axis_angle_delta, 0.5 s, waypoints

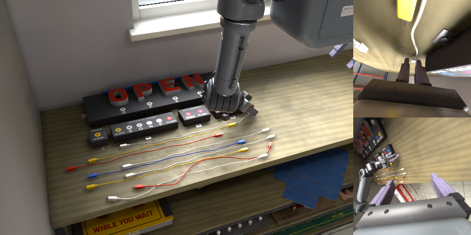R 209 -320 240, 13 51 -85, -18 -83 -53, 94. L 320 -28 -11, 8 -71 -69, 99 12 0, 18. Base. Camera -694 687 897, 74 -27 -62, -34 -94 0

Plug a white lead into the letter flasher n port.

right position: 0.0 0.0 0.0
left position: 0.2 0.1 -0.7; rotation: 0.88 -0.23 0.42 0.1; gripper: 0.0
base: 0.0 0.0 0.0
